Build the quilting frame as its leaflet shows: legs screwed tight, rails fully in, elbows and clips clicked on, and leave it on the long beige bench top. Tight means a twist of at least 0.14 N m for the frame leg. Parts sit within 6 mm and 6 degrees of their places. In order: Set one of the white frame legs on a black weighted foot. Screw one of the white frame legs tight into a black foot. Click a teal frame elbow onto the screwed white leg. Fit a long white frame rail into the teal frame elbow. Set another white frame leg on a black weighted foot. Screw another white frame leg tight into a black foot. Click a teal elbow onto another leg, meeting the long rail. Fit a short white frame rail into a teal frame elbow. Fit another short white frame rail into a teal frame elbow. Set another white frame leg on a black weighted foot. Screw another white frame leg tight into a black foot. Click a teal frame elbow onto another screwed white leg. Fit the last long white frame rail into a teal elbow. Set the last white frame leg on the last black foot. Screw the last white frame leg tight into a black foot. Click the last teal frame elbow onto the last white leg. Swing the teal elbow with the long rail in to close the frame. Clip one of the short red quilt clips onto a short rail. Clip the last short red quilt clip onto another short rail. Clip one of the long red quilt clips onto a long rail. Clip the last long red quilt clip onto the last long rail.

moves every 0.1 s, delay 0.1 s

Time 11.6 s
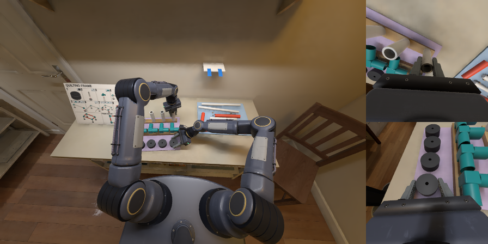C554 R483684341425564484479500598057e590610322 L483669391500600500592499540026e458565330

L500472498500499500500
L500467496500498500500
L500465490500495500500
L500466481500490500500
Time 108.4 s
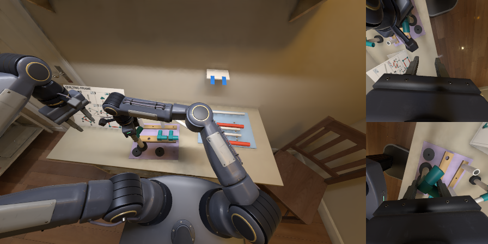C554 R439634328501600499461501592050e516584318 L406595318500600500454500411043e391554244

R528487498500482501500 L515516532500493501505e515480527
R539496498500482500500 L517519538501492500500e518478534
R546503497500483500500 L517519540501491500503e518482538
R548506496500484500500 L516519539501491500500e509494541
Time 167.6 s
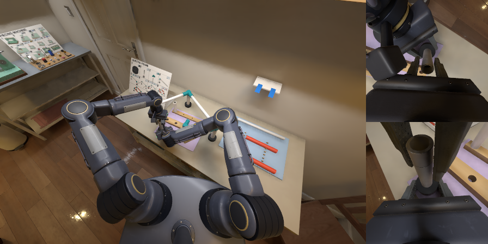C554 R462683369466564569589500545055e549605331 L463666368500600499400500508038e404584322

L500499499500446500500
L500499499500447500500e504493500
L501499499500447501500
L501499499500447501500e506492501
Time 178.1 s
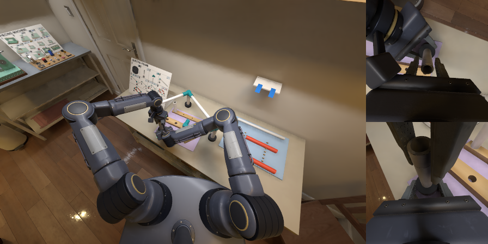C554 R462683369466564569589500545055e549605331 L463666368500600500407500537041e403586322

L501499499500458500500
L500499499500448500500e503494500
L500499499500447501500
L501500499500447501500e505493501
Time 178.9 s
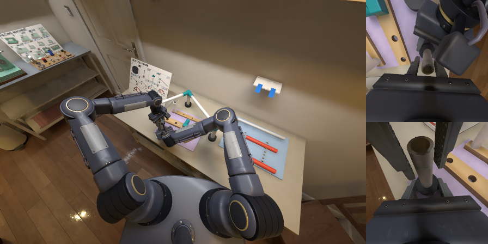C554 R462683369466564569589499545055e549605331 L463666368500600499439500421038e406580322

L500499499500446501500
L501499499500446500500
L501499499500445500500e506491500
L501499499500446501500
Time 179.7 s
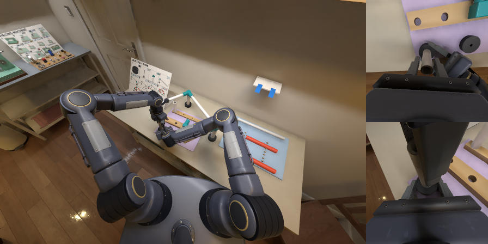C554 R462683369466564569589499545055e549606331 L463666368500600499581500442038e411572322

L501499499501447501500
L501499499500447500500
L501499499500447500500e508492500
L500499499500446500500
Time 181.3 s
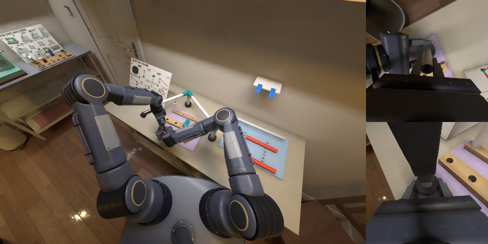C554 R462683369466564569589500545055e549605331 L463666368500600499453501588026e428557320

hold
L500499499500522500500e492506502
L500499499500545500500
L500499499500553500500
L500499499500554500500e487512502
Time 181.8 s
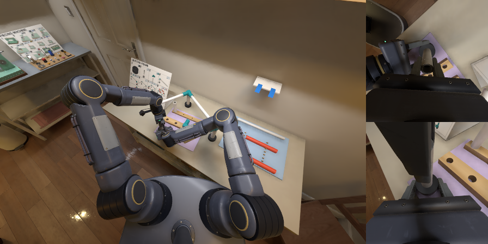C554 R462683369466564569589499545055e549605331 L463666368500600499482501598026e425559320

L500499500500554500500
L500499500500553500500
L500499500500554500500e488512503
L501500500501553500500
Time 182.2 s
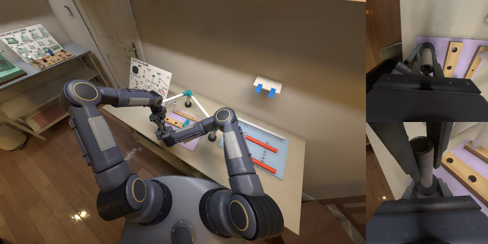C554 R462683369466564569589500545055e549605331 L463666368500600499558501581026e420562321

L501500501501554499500
L501500501500554499500e489513502
L501500501500553499500
L501500501501554499500e491513502
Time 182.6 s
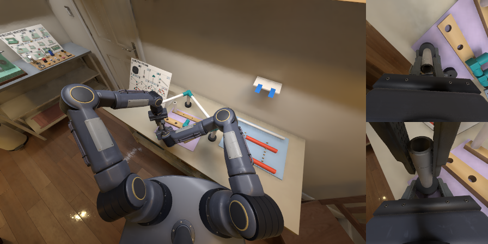C554 R462683369466564569589500545055e549606331 L463666368500600499599500516026e415567322

L502500500501555500500
R502499499500500499490 L503500499500555499500e492513502
R502499499500499499490 L503500499500556499500
R501499499500499500490 L502500499500555499500e491513501
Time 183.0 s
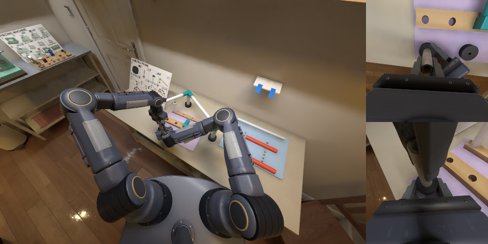C554 R462683369466564569590500544053e549606331 L463666368499600499581500442027e412571322

L502500498500555500500
R500499500500499500500 L502500499500555499500e491514501
L502500499500555499500
L501500499500555499500
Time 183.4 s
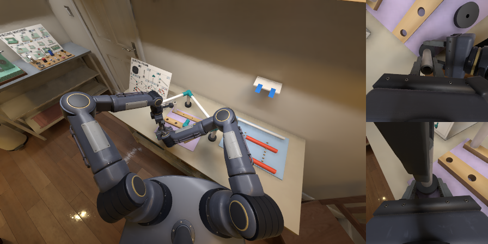C554 R462683369467564569590500544053e549605331 L463666368499600500515500401027e408576322

L501500499499555500500e494514502
L501500499500554500500
L501500499500555500500
L501500499500552500500e496511501
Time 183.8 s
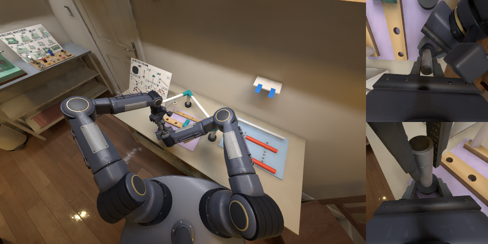C554 R462683369466564569590500544053e549605331 L463666368500600500441500420027e406581322

L502500499500534500500
R501499499 L501500499500513500500
hold
hold
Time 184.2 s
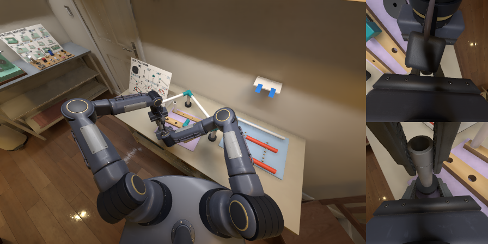C554 R462683369466564569590500544053e549605331 L463666368500600500410500456027e405583322

R501499499500499500519 L501500499500501500500
hold
hold
hold
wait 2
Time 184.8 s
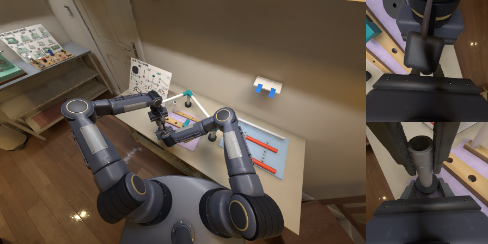C554 R462683369466564569590500544067e550605331 L463666368500600500410500457026e405583322

R501498498
R503494493
R507487486
R511478481500499500500
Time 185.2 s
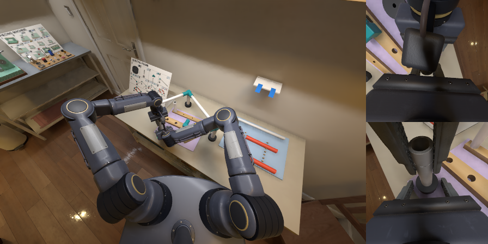C554 R463682368466564569589500545072e550604331 L463666368500600500409500458026e405583322

R514470480499498499500 L502500499500500500516
R517462483496496497500
R520455488494494496500 L501500499500496500500
R520452491493494496500 L501500499500478500500
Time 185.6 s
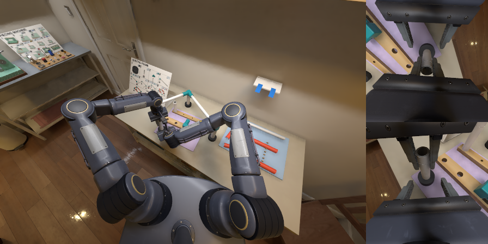C554 R468670361465567566588499548072e557593330 L463666368500600500409499458026e405583322

R521452491493493496500 L501499499500459500500
R523454490493493496500 L501498499500450500500e504494501
R527456490493493495500e532458473 L501499499500447500500
R534462487493492494500e536465470 L500499499500447500500
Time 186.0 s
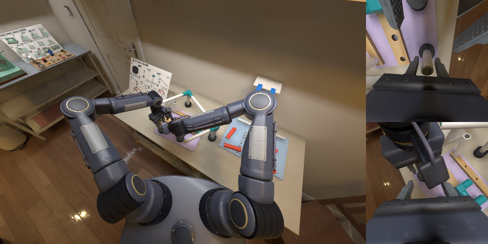C554 R477650357463575555583499556072e569571321 L463666368500600499441499419042e406580322

R542471485493492494500e540474469 L500499499500448500500
R548481484493492494500e542482469 L501499499500447501500
R551491483494492494500e540490470 L501499499500448501500
R553497483494493493500e540494470 L501499500500447500500
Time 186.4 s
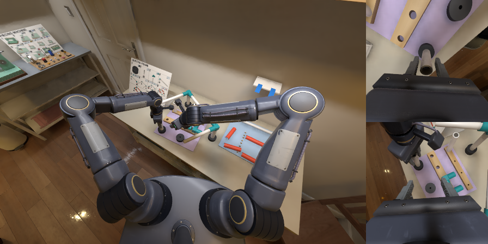C554 R494638351465583543576498565072e585559308 L463667368500600499515499401042e408577322

R552499483495493493500e537497470 L500497499500452500500
R552500483495493494500e535499468 L500490499500470500500
R554501482495493494500e534501465 L501480499500488500500
R553501482495493493500e530502466 L505470499500495500500
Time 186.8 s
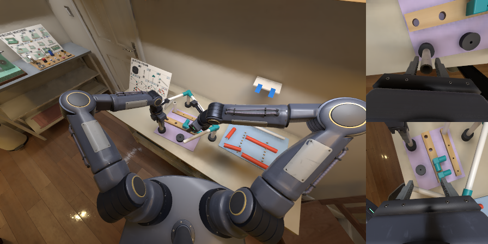C554 R517637344469589533568496573072e602557294 L463665368500600499572499431042e410573321

R552501483495493493500e526503466 L509467500501494500504
R553500483494493494500e523503465 L517478501500489501500
R553500483494494494500e520502465 L525493501500484500507
R554500484495494493500e517502465 L529502502500481500500
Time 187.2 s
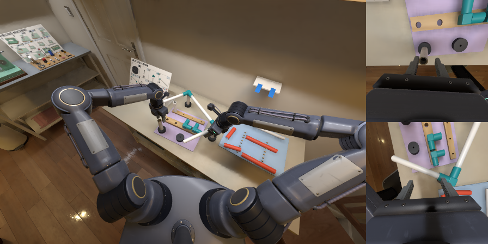C554 R539637337475594523560496580072e613557278 L467653369500600500580500440042e413567320

R554501484495493493500e514502466 L528505502500480500504
R553500483495493494500e511502468 L527505502500481500500
R552500483495493494500e509501470 L527506502500481500503
R553500483495494493500e506502472 L528506502501481500500
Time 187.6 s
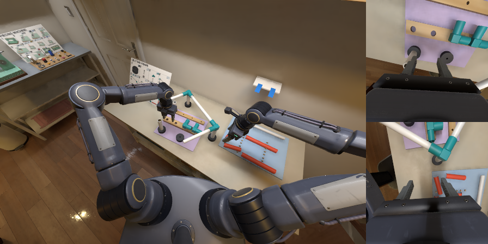C554 R562638330482597514551497586072e619558263 L479655370500600499594500465053e421568325

R553500484495494493500e505502474 L527506502501481500503
R553499483496493493500e503501476 L527505502501481500500
R552499484496493493500e502500478 L527506502500481500503
R549500485496494493500e501501482 L528506502500481500500
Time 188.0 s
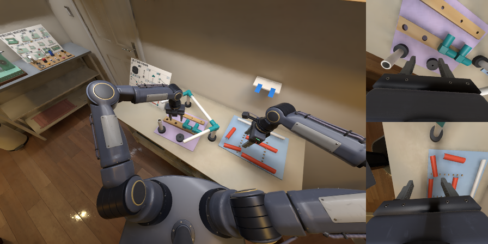C554 R585638323490599506542499591072e621558250 L491658371499600500600501493059e431569330

R543500486497495493500e500501485 L527506502501481500503
R532499489498496494500 L524509501501482499500
R521499493499497496500 L520514501500485499500
R509499497 L511516501500491500500
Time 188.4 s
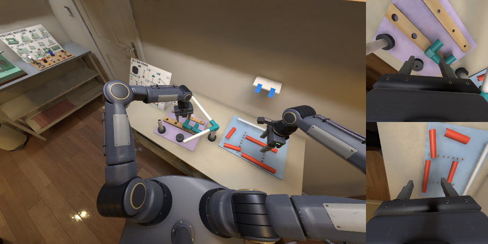C554 R603638317498600501534500594072e621559243 L503661372499600500598501521065e442572334

L504516500
R499499499 L500509500
L499503499
hold
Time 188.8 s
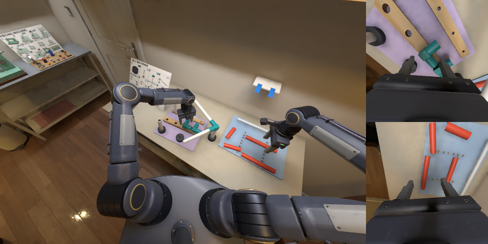C554 R606638317500600501533499594072e621558242 L506668373499600500596501529065e446575336

hold
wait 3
R498499500 L498499499
hold
hold
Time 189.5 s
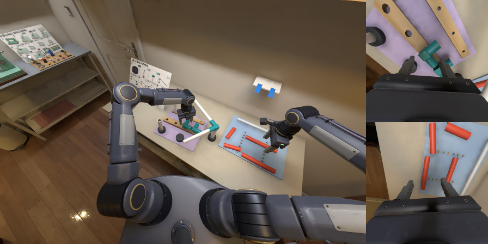C554 R605638317500600501533499594072e621558242 L506668373499600500596501529065e446575336

hold
L498507500500500499500
L497515500
L497521500
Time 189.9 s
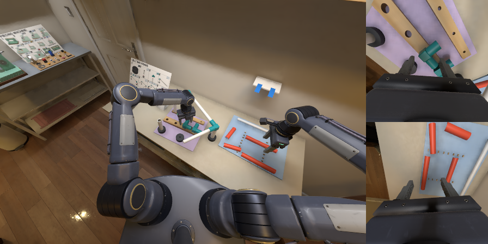C554 R605638317500600501533499594072e621558242 L505670373500600500596500529065e445576336

L499521500
L499519499
L499515499
L499508499
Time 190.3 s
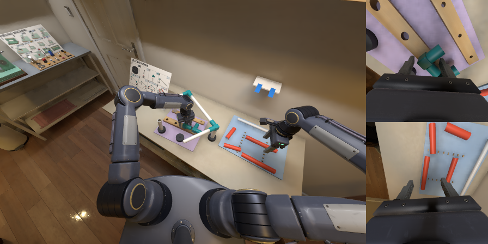C554 R605638317500600501533499594072e621558242 L505679373500600500596500529065e447580338

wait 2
L499499499500500500460
L499499499500500500460
L500499499501500500460
hold
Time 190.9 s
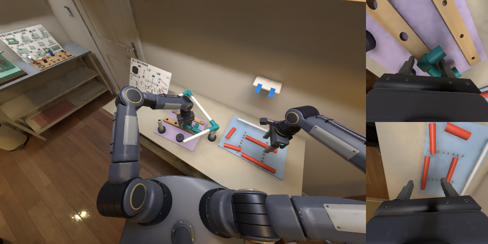C554 R606638317500600501533499594072e621558242 L505680373500600500596500529065e447581338

hold
L499500500500500499460
L499500499500500499490
L499500499500500500490
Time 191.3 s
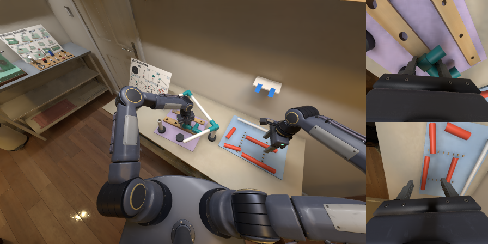C554 R606638317500600501533499594072e621558242 L505680373501600500596499529050e447581338

L499500499500500500490
hold
hold
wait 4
L499491500
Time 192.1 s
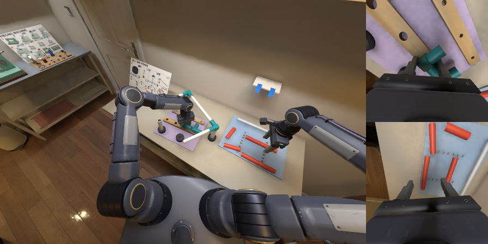C554 R606638317500600501533499594072e621558242 L505680373500600501596499529050e447581338

L498482500e495494498
L497474499500501500500
L494470498
L484470497500503500500
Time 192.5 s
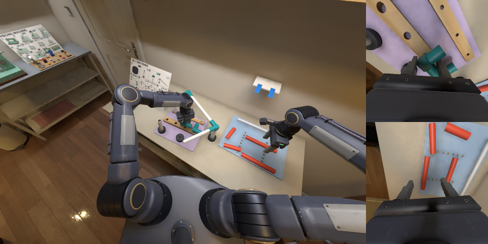C554 R606638317500600501533499594072e621559242 L504672373500600500596500528050e445578337

L473471496500506500500
L463473495500508500500
L458474494499508500500e465485483
L456475494499509500500
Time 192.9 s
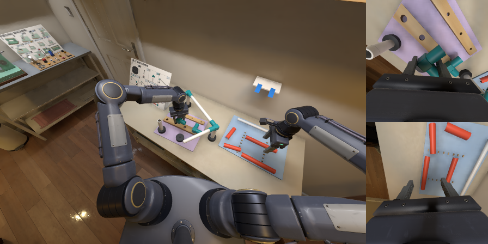C554 R606638317500600501533499594072e621559242 L492660371501600501598499520050e436569331

L455475494500509500500
L457475494500509500500
L458476494500508501500
L465481495500507501500
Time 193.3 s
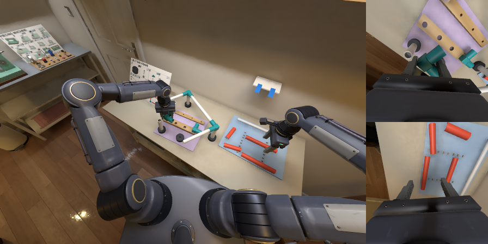C554 R606638317500600501533499594072e621559243 L474650369501600500600499506050e421562321

L472487496500506500500e482495485
L484499497
L493507499500501500500
L498507499
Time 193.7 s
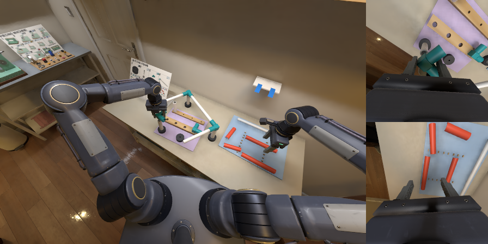C554 R606638317500600501533499594072e622559243 L464646368501600500600499499050e414559315

hold
hold
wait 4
L500499500
hold
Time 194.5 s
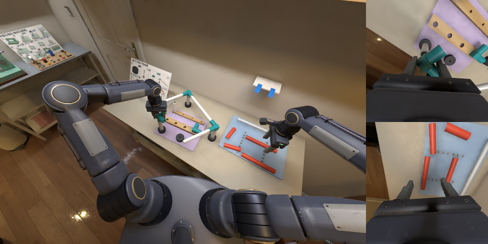C554 R606638317500600501533499594072e621559243 L464648368500600501600500499050e414559315

hold
hold
L498503500
L498507501
L498509500
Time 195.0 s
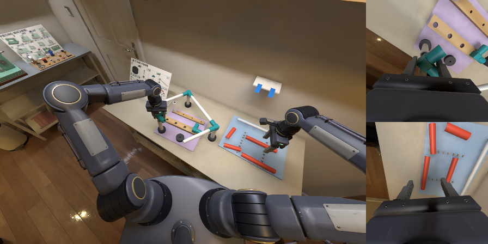C554 R606638317500600501533499594072e621559243 L464649369500600501600500499050e414560315

L499509499
L499509499
L500509499
L500508499
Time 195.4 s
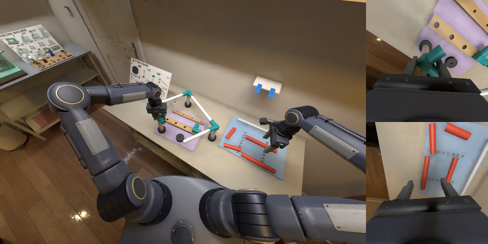C554 R606638317500600501533499594072e622559243 L463653369500600500600500499050e414561317

L500507499
hold
hold
L500499499
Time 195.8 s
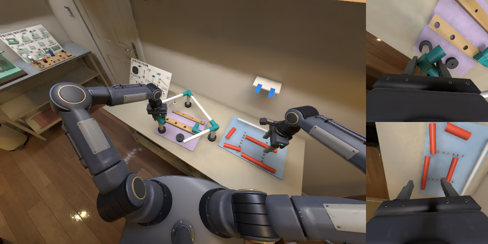C554 R606638317500600501533499594072e622559243 L463654369500600501600500499050e414562318

L500493499
L500487499
L500482499500500500500
L499483499
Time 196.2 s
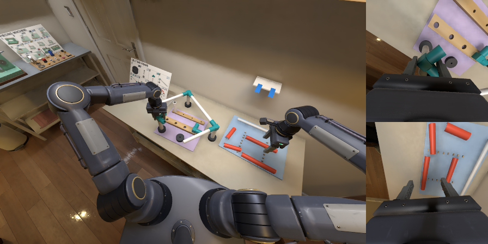C554 R606638317500600501533499594072e621559242 L464651369501600500600499499050e414561316

L500485499
L500490499
hold
hold
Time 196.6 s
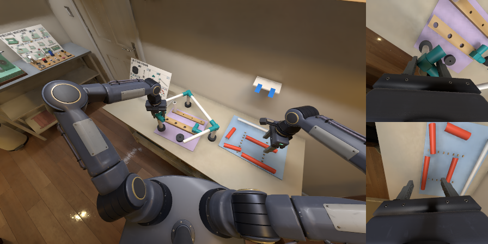C554 R606638317500600501533499594072e621558242 L464647369500600500600500499050e414559315

hold
R504502505500501501497 L494493497500498500500
R511506512501502502493 L487488495500495500500e493495490
R518511520502503503500 L480481493500492500500e490491484
R523514526502503503488 L475476491500490500500
